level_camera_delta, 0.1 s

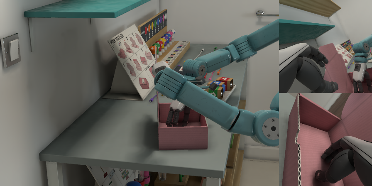R 126 635 1558, -1 100 0, -68 0 -74, 34, tips 15 24 124, 21 73 126, 4 73 125. L 70 417 1372, 12 71 70, 36 62 -69, 54, tips 15 -12 124, 21 -82 125, 4 -82 125. Base. Camera 653, -1 30 95, 100 3 0

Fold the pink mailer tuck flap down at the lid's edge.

R503513503500500499511t500490501i500503500m500500501 L481493501510495485500i500500500m500500500 B500500500
